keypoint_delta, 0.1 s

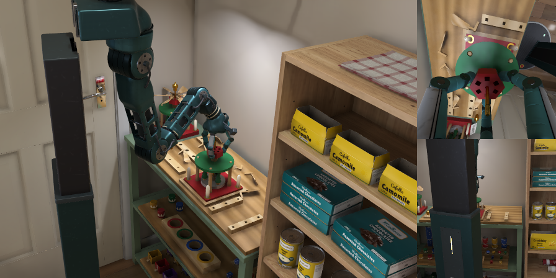R 63 1008 1680, 1 100 0, -98 1 -22, 49, tips 0 -32 152, 29 17 152, -29 16 152. Base. Camera 1193, 2 50 87, 100 -4 0

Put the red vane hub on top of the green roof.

R500500500504501500495500498t500499500i501500500m499500500 B500500500
